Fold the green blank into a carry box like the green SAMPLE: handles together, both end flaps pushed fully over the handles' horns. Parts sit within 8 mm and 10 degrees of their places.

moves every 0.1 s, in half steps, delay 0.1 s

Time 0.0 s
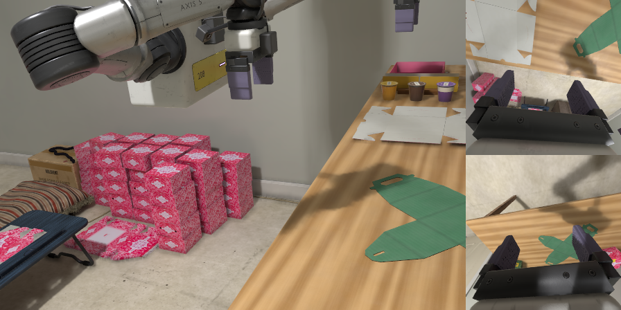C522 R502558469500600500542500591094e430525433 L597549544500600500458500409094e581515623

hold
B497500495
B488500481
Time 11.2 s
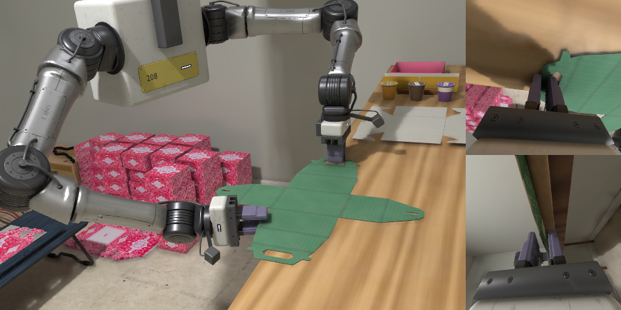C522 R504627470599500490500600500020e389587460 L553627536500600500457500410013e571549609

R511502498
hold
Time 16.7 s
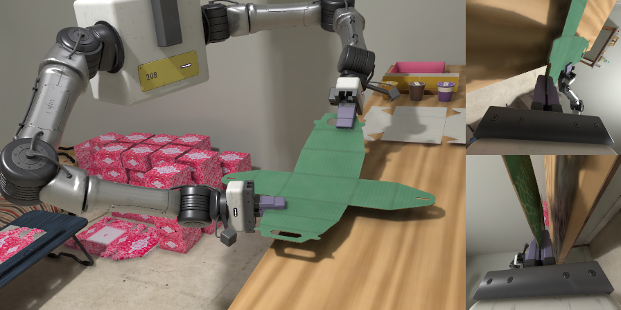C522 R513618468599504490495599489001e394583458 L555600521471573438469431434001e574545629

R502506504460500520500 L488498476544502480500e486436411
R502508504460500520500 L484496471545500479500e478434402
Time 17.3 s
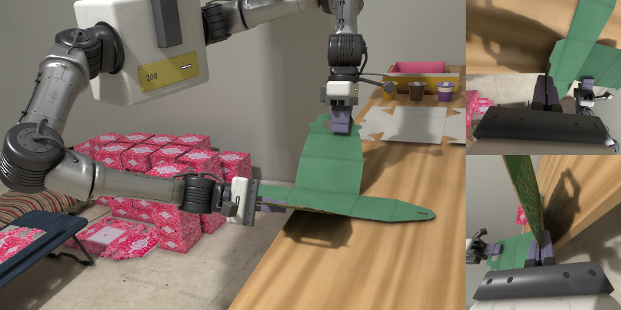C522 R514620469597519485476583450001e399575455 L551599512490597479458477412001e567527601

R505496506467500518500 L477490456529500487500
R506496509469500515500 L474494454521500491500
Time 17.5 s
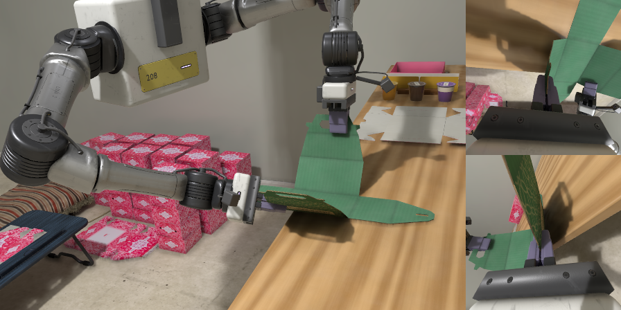C522 R514620469596522482471575441001e402571453 L549597507496600491457491410001e563524590

R505494511473500513500 L471494449515502493500
R504494508476500512500 L470496446e457504434
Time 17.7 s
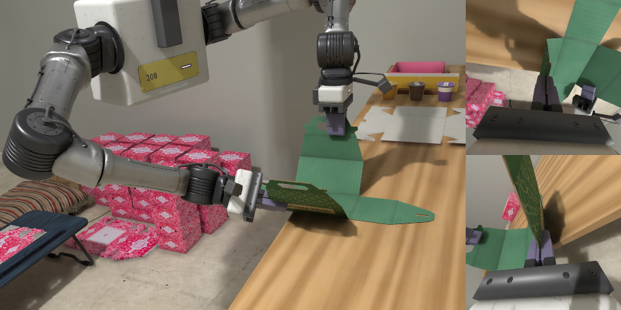C522 R515619470595525480468567433001e405568453 L546596502500600498457498410001e558524582

R504496508479500512500 L470502443
R506496509479500512500 L471508444
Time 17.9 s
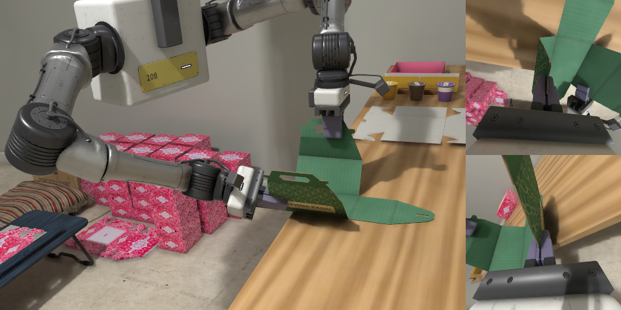C522 R515619471594527477465559427001e407566452 L543595497501600501457501410001e553524575

R504496508480500510500 L472514447
R504496508483500510500 L476516455
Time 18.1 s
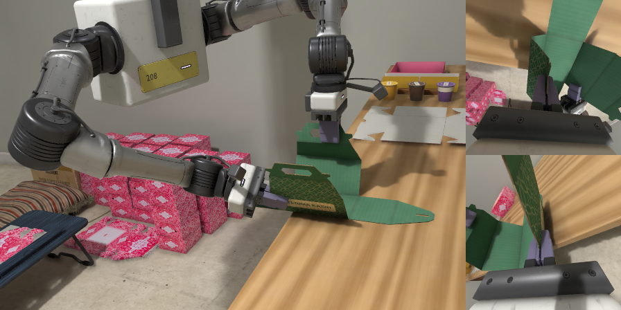C522 R515618471593528476463554424001e409563452 L541595492501600501457501410001e550525570

R504498505486500509500e523480499 L478518462
R504498505488500506500 L481516469
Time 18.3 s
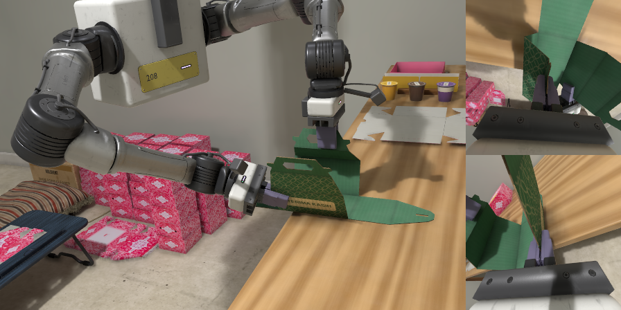C522 R515618472592530473461546420001e411562452 L539597486500600501457501410001e546528565

R504500505491500506500 L484516474
L491512486
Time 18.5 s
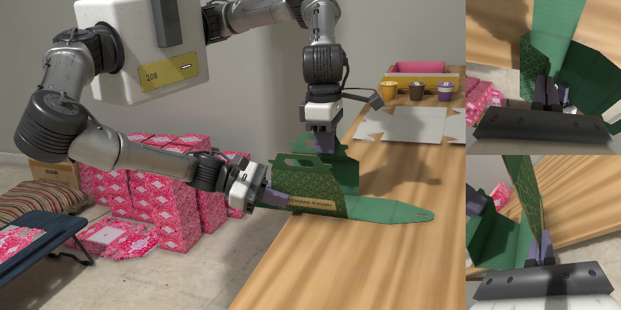C522 R516618473591530472461542418001e413560452 L537598483501600501457501410001e544530562

hold
hold
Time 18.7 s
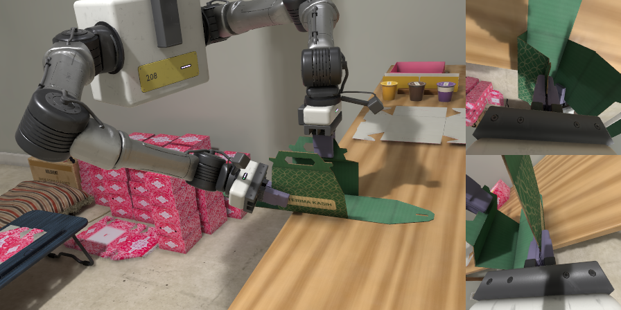C522 R516618473591531471460540417001e414560452 L536599482500600501457501410001e542531560

L497500498485500507540
R503500500499500502500 L496498495472500514540
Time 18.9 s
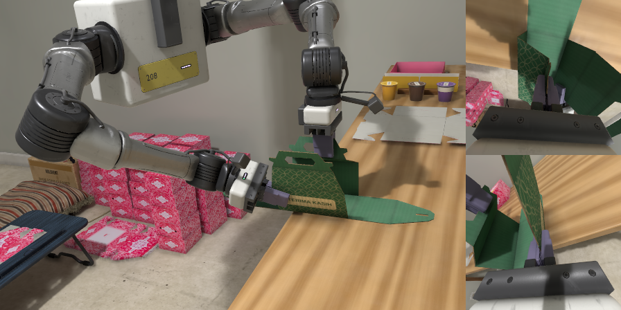C522 R516618473591531472460540417001e414560452 L536599482500600500457500410001e542531560

L496494495465502517540e544498545
R503500502498500503500 L496490492465502517540
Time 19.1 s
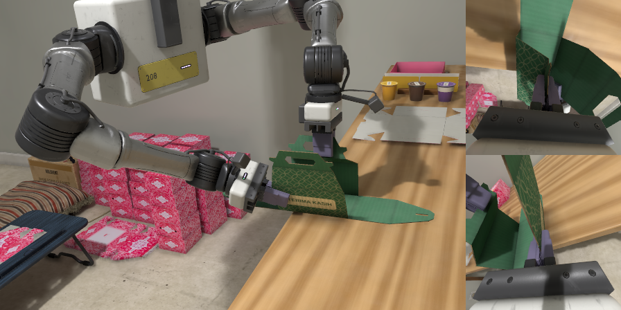C522 R516618473591531472461540417001e414560452 L536599481496600492457491410003e546531564

R500500503495500504500 L495486489465500517540
R500500503494500505500 L495484489464500518540
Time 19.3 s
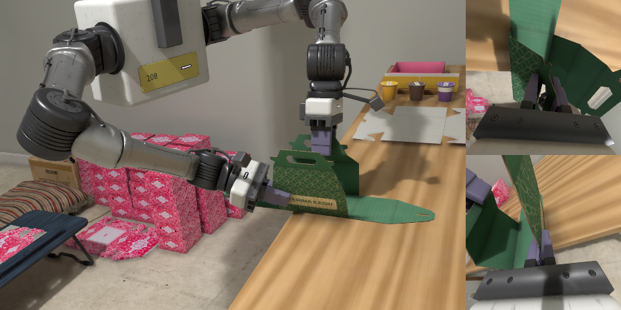C522 R516617473590531471460538417001e414559452 L535597480489597477458474413025e549531568

R500500503492500504500 L496480492464500518540
R502500504491500506500 L496478495461500519540
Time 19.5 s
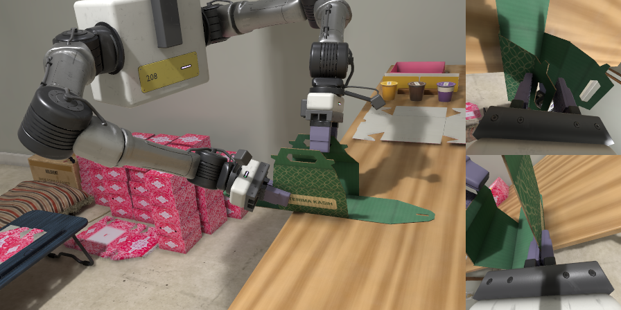C522 R516617473590532470460536416001e415559452 L535595479483592465460461417043e554533573

R502498504488500506500 L498476496461500519540e537522552
R504498505487500508500 L498476499461500519537e533526549
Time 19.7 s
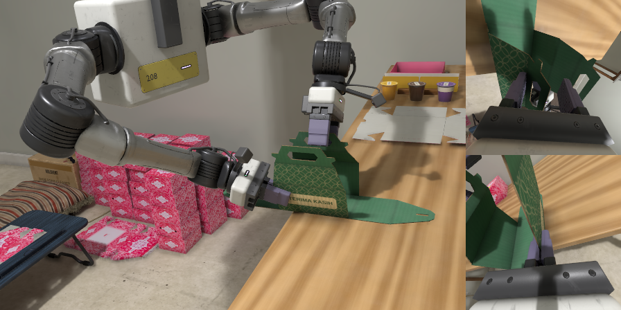C522 R516617474589532469459532414001e416558452 L534593479477585452463447423061e557535578

R502500507484500508500 L500476497465500517500e527524544
R502500507481500509500 L500478497469500515500
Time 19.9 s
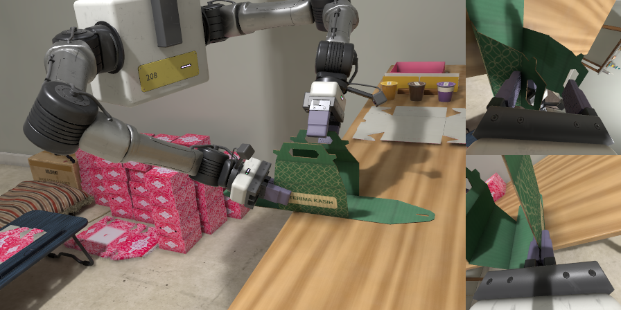C522 R517617474589533467458526413001e418557452 L534590478472576442467435431079e561537583

R504498508479500512500e524494505 L498480496477500511500
R504498508475500514500e519500504 L498486496484500508500
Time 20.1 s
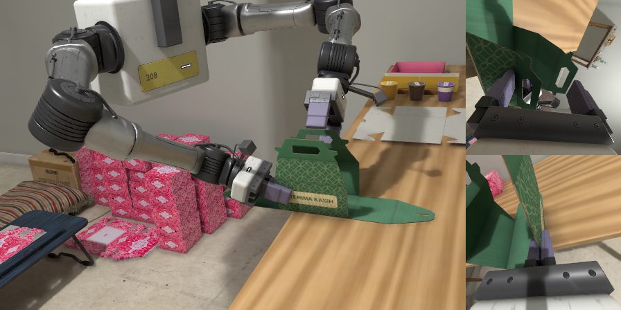C522 R517617475588533465458519411001e420556452 L534588478469568434470427438094e563540587

R505500511471500516500e525500506
R506500512469500515500
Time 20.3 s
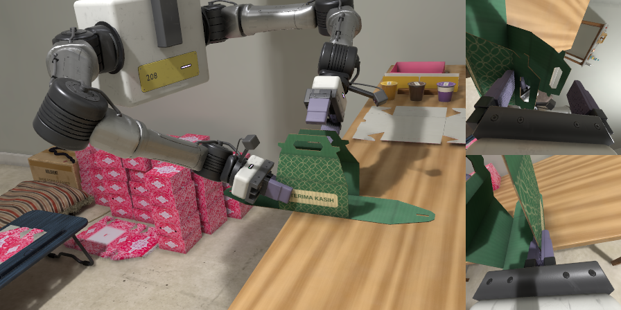C522 R517617476586534462457508410001e422556453 L534587478467565431472424442094e564542588

R505502511473500513500 L500498500
R504502508480500510500e521498505 L500502500501500498460
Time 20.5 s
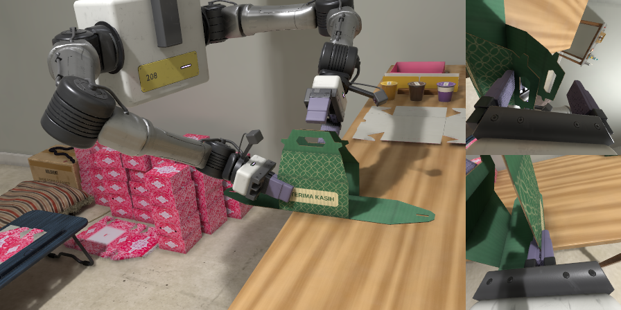C522 R518617477584534458456496410001e426556454 L534587478467564431472424442094e564542589

R502500504490500507500e506504502 L498508496515500493460
L495516494528500486460
